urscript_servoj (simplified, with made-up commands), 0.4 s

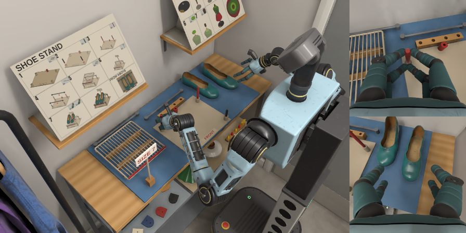R joints -22 38 20 134 -133 69 -90, 452 -320 143, 68 18 -71, 26 -97 0, 93, tips 19 -55 131, 19 54 131, -19 54 131, -19 -54 131. L joints 6 22 -17 118 12 -68 104, 547 180 107, 74 -14 -66, -21 -98 -3, 6, tips 19 11 131, 19 -11 131, -19 -7 130, -19 5 130. Torso joints 731. Base. Camera -184 836 1253, 46 -47 -75, -73 -68 -2
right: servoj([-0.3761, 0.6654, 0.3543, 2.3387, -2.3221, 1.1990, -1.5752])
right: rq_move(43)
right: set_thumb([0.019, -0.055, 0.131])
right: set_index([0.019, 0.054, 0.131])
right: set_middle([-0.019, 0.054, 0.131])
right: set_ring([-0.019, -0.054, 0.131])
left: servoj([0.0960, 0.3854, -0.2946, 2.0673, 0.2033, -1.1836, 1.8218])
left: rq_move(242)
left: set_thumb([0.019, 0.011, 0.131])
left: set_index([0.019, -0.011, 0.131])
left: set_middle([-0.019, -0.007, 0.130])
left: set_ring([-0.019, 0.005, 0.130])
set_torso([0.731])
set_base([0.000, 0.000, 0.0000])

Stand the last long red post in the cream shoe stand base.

right: servoj([-0.3752, 0.6657, 0.3533, 2.3380, -2.3224, 1.1990, -1.5749])
right: rq_move(42)
right: set_thumb([0.019, -0.055, 0.132])
right: set_index([0.019, 0.055, 0.131])
right: set_middle([-0.019, 0.055, 0.131])
right: set_ring([-0.019, -0.055, 0.131])
left: servoj([0.0806, 0.3832, -0.2965, 2.0514, 0.1949, -1.1551, 1.8203])
left: rq_move(255)
left: set_thumb([0.019, 0.002, 0.128])
left: set_index([0.019, 0.004, 0.124])
left: set_middle([-0.019, 0.004, 0.125])
left: set_ring([-0.019, -0.007, 0.124])
